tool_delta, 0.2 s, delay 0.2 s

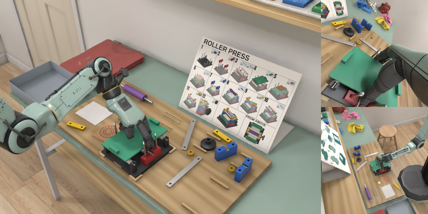R -124 868 932, 0 100 0, 72 0 -69, 115, tips 19 -13 147, 30 125 149, 7 124 150, -13 52 67. Base. Camera 965, -3 62 78, 100 4 0

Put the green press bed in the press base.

R500501503499502501487t501513504i499494502m500496500r500500500 B500500500
